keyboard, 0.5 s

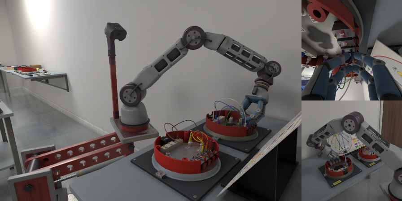R 425 326 827, -48 79 -39, 62 -1 -78, 9, tips 18 -12 147, 18 13 146, -18 7 146, -18 -6 146. Base. Camera 414, -1 27 96, 100 2 0

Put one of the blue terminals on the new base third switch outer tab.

> a4 f11 s4 x1
